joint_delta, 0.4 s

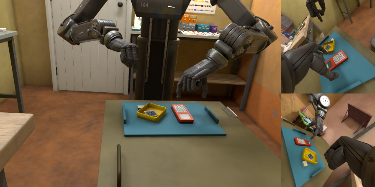R joints 16 37 -40 120 35 -37 -3, 473 -42 130, 40 31 -86, 51 70 49, 0, tips 18 37 68, 15 40 104, 5 37 63, -9 34 56, -19 33 50. L joints 35 41 -44 96 75 -68 -42, 494 145 76, 0 0 -100, -27 96 0, 47, tips 14 2 103, 12 -79 104, 5 -37 61, -8 -34 53, -18 -33 49. Torso joints 693. Base. Camera 1145 58 331, -92 -10 -38, -13 99 6

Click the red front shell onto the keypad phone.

R501500500500500499500500t500500500i500500500m500500500r500500500l500500500 L508592512581567488523501t499500501i500498500m500500501r500500502l500500500 B500500500
